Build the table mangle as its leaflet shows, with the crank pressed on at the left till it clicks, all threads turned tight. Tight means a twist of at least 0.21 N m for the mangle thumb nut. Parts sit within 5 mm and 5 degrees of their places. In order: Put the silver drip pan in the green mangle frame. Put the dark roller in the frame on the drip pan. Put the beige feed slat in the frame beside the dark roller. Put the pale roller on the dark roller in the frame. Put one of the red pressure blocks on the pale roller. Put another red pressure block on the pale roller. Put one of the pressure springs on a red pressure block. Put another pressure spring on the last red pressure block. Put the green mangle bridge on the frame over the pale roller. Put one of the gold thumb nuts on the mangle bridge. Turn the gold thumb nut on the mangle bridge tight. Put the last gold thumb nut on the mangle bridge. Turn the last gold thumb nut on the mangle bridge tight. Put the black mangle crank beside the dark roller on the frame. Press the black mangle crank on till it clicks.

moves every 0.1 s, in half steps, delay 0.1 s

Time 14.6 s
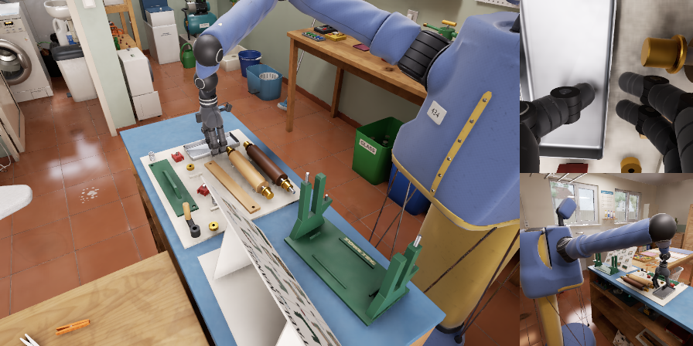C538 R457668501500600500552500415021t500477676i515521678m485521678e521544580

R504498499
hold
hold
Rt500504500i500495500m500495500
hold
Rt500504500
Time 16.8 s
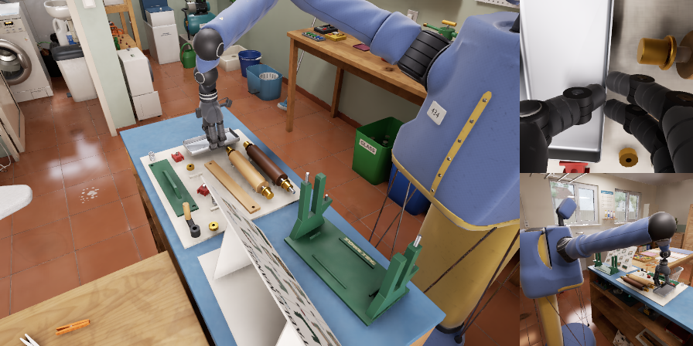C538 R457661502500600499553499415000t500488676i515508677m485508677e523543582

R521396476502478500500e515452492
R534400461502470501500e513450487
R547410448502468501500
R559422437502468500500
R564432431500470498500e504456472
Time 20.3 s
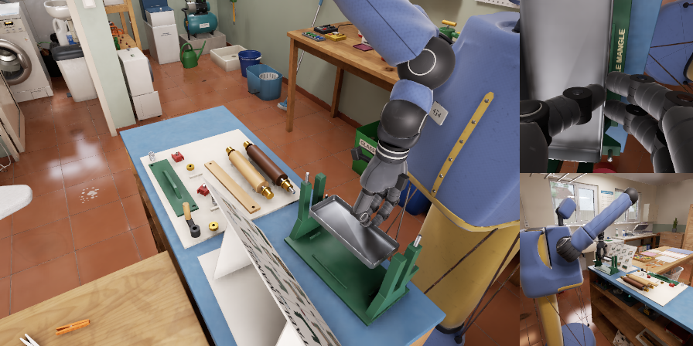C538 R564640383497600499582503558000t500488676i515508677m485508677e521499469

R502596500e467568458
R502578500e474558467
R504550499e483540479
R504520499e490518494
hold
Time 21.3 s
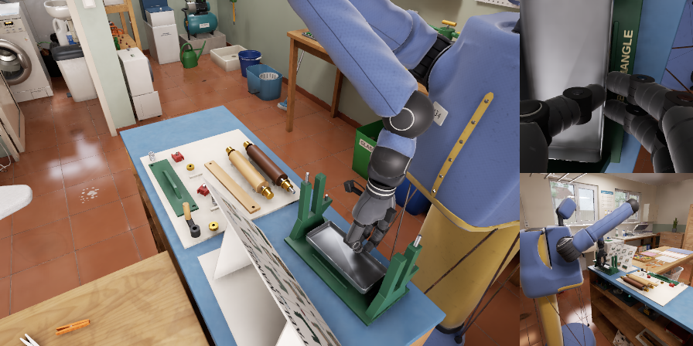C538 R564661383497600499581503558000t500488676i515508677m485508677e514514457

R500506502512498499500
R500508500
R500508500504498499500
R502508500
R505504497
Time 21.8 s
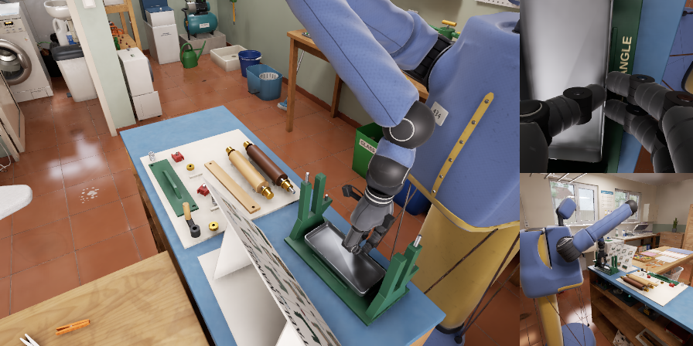C538 R563664384498600506580498560000t500488676i515508677m485508677e515516453

R507502494
R506498492
R504498493
R504498493
R506498492
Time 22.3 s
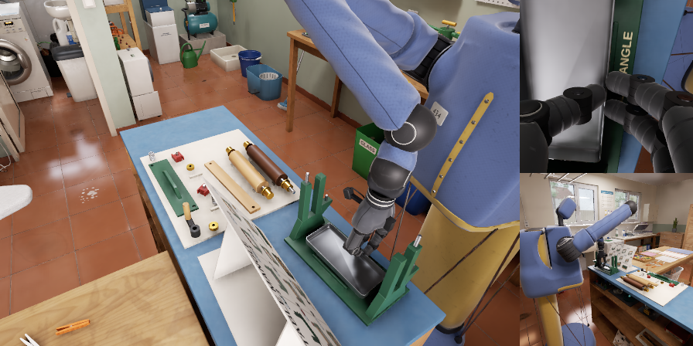C538 R564664383498600506580498560000t500488676i515508677m485508677e515517451

R506496492
R502498500
hold
hold
R501496498
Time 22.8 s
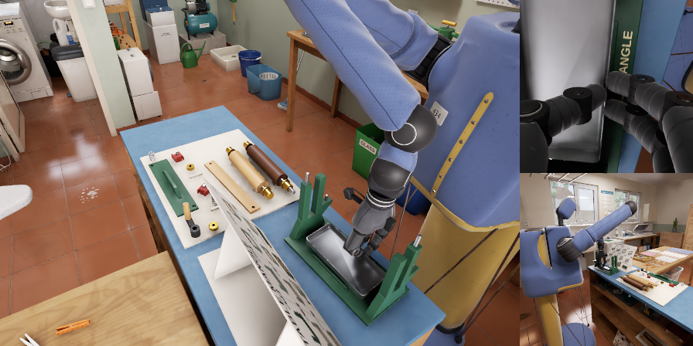C538 R564665383498600506580498560000t500489676i515509678m485508677e515517451

hold
hold
R500498498
R497500497498500500500
R498502499496500499500
R500502500494500499500
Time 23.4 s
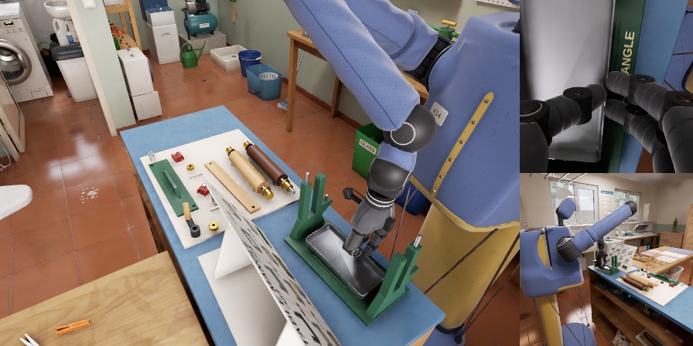C538 R564665383498600506580498560000t500489676i515509678m485508677e514517452

R500504500492500500500
R502504500492500500500
R502506500494500501500
R502504500497500503500
R502502500497500503500
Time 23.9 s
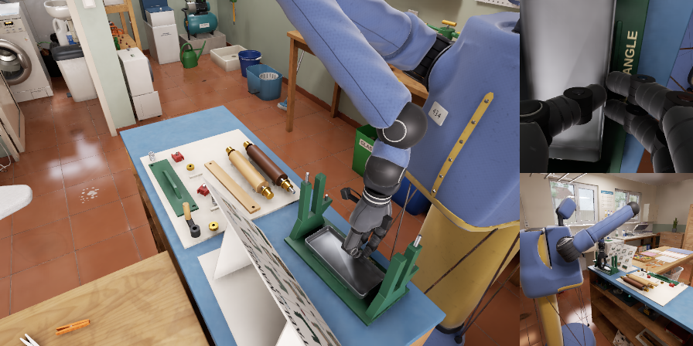C538 R564666383499600500580501559000t500489676i515509678m485508678e512519455

hold
hold
Rt500515493i500488495m500489495
R501498498t500505498i500496499m500496499
R501496498t500499500i500501500m500501500
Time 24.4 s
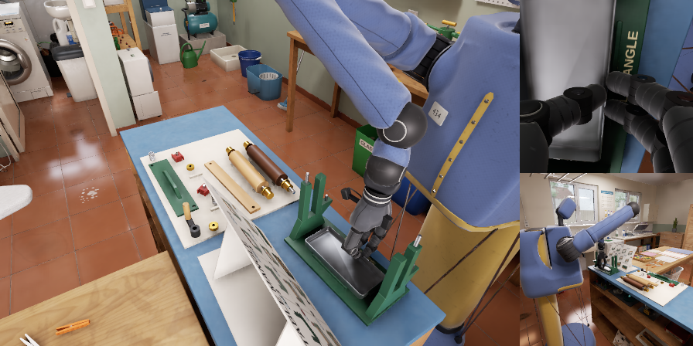C538 R564666383498600498580503559000t500489676i515509678m485508678e511519456

R501490498t500498500i500502500m500502500
R502474500t500497499i500503499m500503499
R502454500t500496499i500503499m500504499
R500428502t500488500i500513500m500514500e519448537
R498406507500502502500t500480501i500520501m500521501
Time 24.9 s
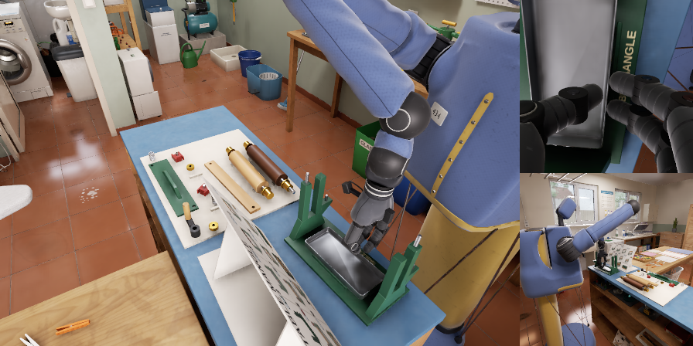C538 R563660383498600498580503559006t500484675i515513677m485513677e512516458

R494396518499502504500t500480501i500522501m500522501
R487398530499502504500i500515500
R477404541499502502500e523440595
R469410551499502502500
R464418562499502504500t500499500
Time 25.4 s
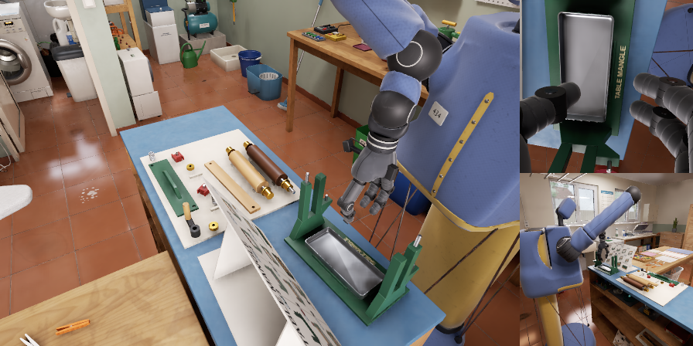C538 R559634390495600496581506558051t500462676i515536678m485536678e519498477

R461426569499502504500
R457440576499502504500e519476621
R452452582499504506500e520484625
R451468586499504506500e515498622
R447478589498504507500e511512625
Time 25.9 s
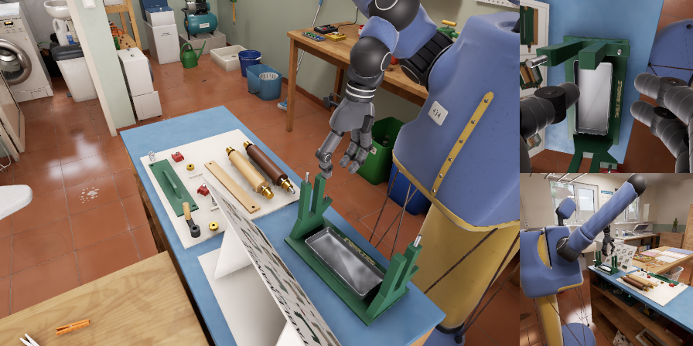C538 R547618410490599494582512556052t500462676i515537678m485537678e525490509

R446490591e511520623
R446496593499502504500e511530623
R446504593499502504500e512536618
R446508591499502506500e513542614
R448514591499502506500e514548612
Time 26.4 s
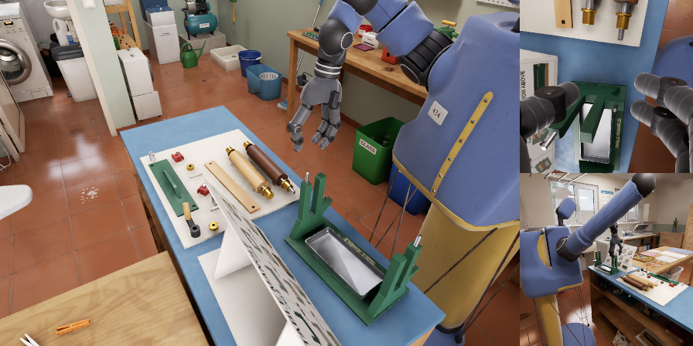C538 R532617435487599491583516554052t500462676i515537678m485537678e528496542

R448518591499504504500e518556609
R447520589499504504500e520560608
R447524589499502506500e523564604
R447530589499502506500e524568601
R449536586499502506500e525574595
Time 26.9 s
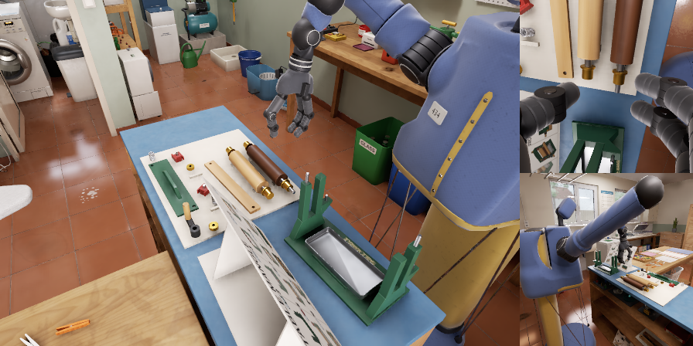C538 R517623459483598489583520552052t500462676i515537678m485537678e533510571

R453548579499502506500e521580588
R459562569499502506500e516582576
R468578555499504506500e506580558
R478590538499504504500e498574542
R490582519499502504500e491558523
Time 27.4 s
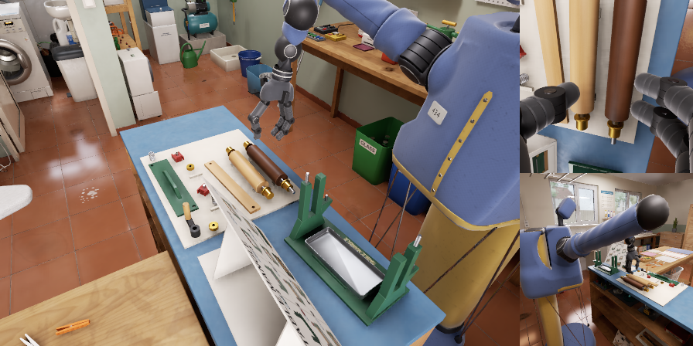C538 R505639478479597487583525550052t500462676i515537678m485537678e538529591

R497564505e488540509
R501534498
hold
hold
hold
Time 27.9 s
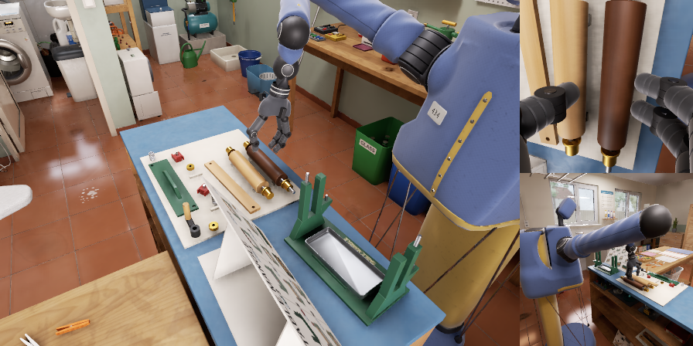C538 R504651480478597487583526549052t500462676i515537678m485537678e535537593

R507516494
R509534487
R509544487
R508544490e480544501
R507542496e484558510
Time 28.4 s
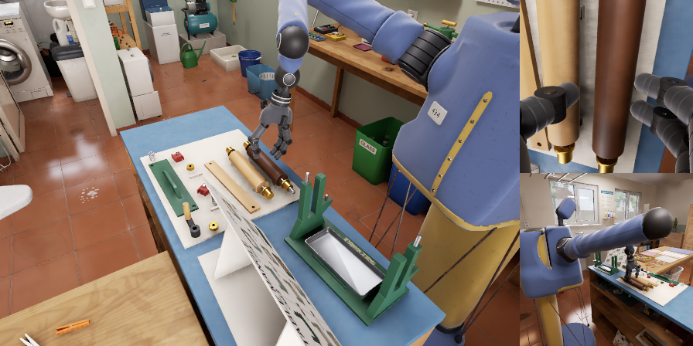C538 R505657478478597487583526549052t500462676i515537678m485537678e531540590

R504538499498502500500
R502528500
R501516498
R503508497
hold
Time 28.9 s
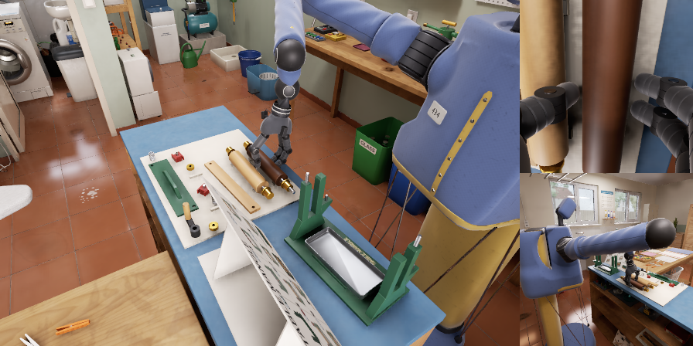C538 R506666478478597487584526548052t500462676i515537678m485537678e528548590

hold
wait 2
Rt500504500i500496500m500495500
Rt500505500i500495500
Rt500505500i500495500m500494500
Rt500499500i500495500m500494500
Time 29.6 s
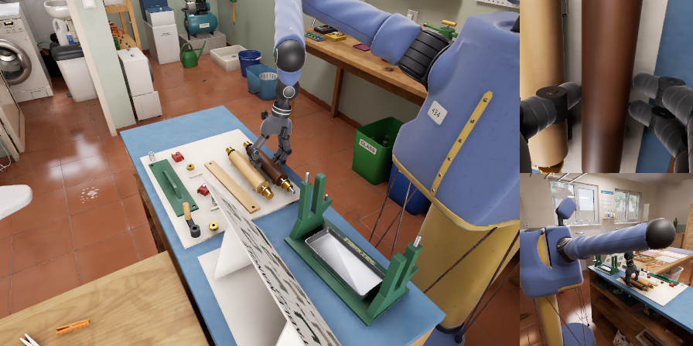C538 R506667478477596487584526548047t500464677i515534678m485534678e528549590

Rt500501500i500499500m500499500
Rt500509498i500494499m500494498
Rt500518495i500489497m500488496
Rt500523493i500484496m500483495
R504494499i500484495
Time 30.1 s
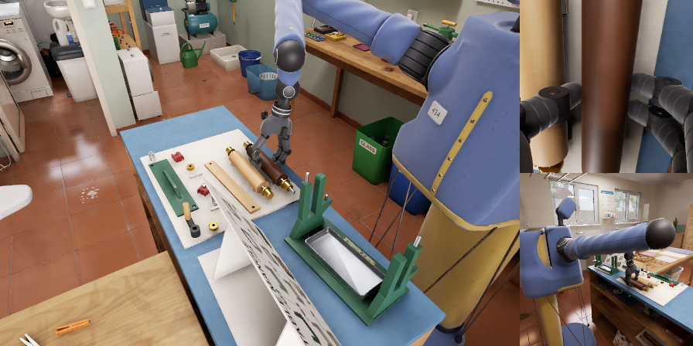C538 R506667478477597487584526548043t500466676i515532678m485532678e528549590

R504480499t500522493i500483495m500482495
R504460499
R503432497
R503410497502500500500e527458510
R506394490e527446502
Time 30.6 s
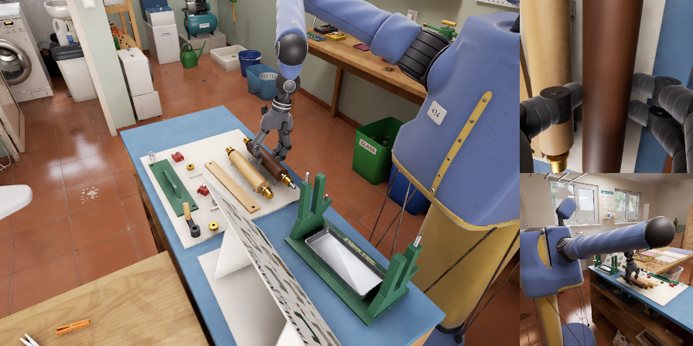C538 R506660478477596487584526548041t500467676i515531678m485531678e530546591

R510388481503498497500e523438492
R517392467505498495500e511434477
R521398452505498495500e501430461
R528408438505498495500e493428444
R536418426505498495500e486426431
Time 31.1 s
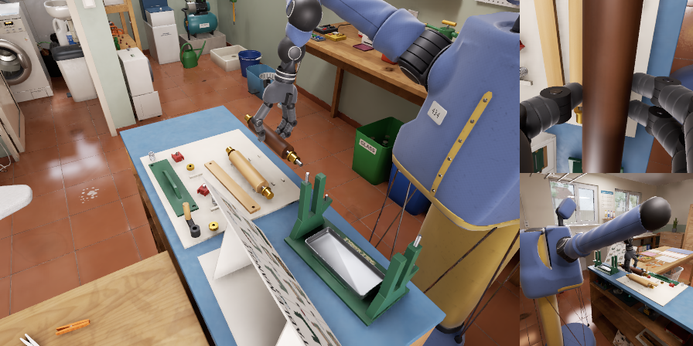C538 R509634472480597489584523550041t500467676i515531678m485531678e533528586

R542432416503498495500e483430420
R546444409503498495500e479434412
R547454406502498493500e480442406
R548460402502498493500e480446400
R548464400502498493500e480452400
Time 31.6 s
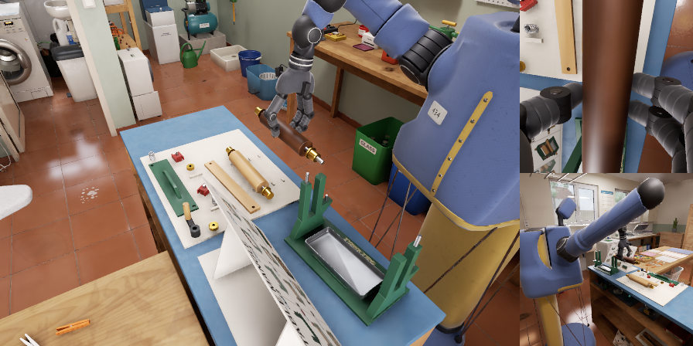C538 R519618451485598492584517552041t500467676i515531678m485531678e528508562

R548466402503498495500e482458399
R548464400503498495500e486462400
R550464400501496494500e493466401
R548464400501498494500e496468404
R548466402503498495500e499470402
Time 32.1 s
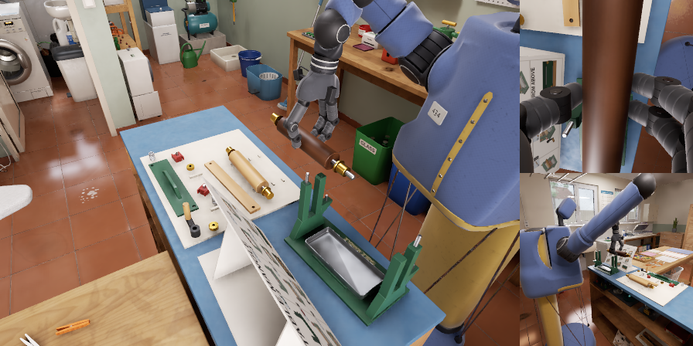C538 R531610425489599495583512554041t500467676i515531678m485531678e525496533

R548466402503498495500e501476403
R550466402501498496500e504478406
R550470400501498494500e506480404
R550480402501498494500e505488402
R548498402501498496500e502500397
